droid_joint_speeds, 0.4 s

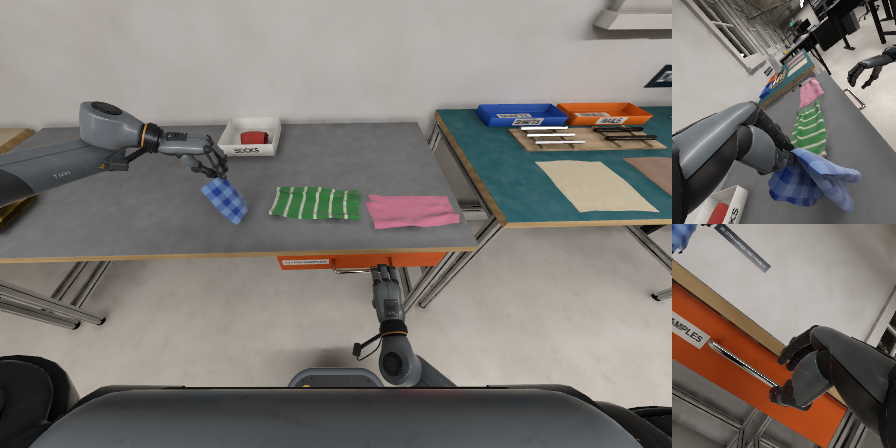R joints -24 35 -44 105 -107 -48 126, 398 -116 753, 78 1 -62, 62 1 78, 36, tips 17 21 123, 26 73 125, 6 73 124, -15 73 121. L joints 68 83 -87 74 -15 63 81, 596 307 975, 10 -29 -95, -27 91 -31, 0, tips 16 -37 124, 24 -51 125, 6 -50 124, -13 -48 121. Torso joints 612. Base. Head 0 52. Camera 125 0 1360, 62 0 -79, 0 -100 0

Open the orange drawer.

[0.13, 0.01, -0.06, -0.22, -0.25, -0.25, 0.29, 0.63, 0.000, 0.000, 0.000, 0.000, 0.000, 0.000, 0.000, 0.000, 0.000, 0.000, 0.000, 0.000, 0.00, 0.00, 0.00, 0.00, 0.00, 0.00, 0.00, 1.00, 0.000, 0.000, 0.000, 0.000, 0.000, 0.000, 0.000, 0.000, 0.000, 0.000, 0.000, 0.000, 0.000, 0.000, 0.000, 0.000, 0.00, 0.00]
